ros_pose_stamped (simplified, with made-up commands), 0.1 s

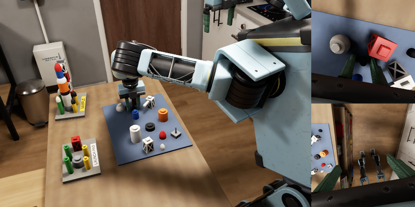R 432 2 344, 0 0 -100, 0 -100 0, 110. L 546 368 22, 0 1 -100, -28 -96 -1, 35. Base. Camera -395 772 768, 71 -39 -58, -52 -85 -6
right_pose: {position: {x: 0.4318, y: 0.0022, z: 0.3439}, orientation: {x: -1.000, y: 0.000, z: -0.001, w: 0.001}}
right_gripper: {position: 0.1100}
left_pose: {position: {x: 0.5465, y: 0.3678, z: 0.0215}, orientation: {x: -0.990, y: 0.140, z: 0.000, w: 0.006}}
left_gripper: {position: 0.0347}
base: {forward: 0.0000, left: 0.0000, turn_left: 0.000}

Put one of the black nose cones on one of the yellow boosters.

right_pose: {position: {x: 0.4317, y: 0.0023, z: 0.3435}, orientation: {x: -1.000, y: -0.001, z: 0.000, w: 0.001}}
left_pose: {position: {x: 0.5464, y: 0.3678, z: 0.0224}, orientation: {x: -0.990, y: 0.139, z: 0.000, w: 0.006}}
left_gripper: {position: 0.0000}
base: {forward: 0.0000, left: 0.0001, turn_left: 0.000}
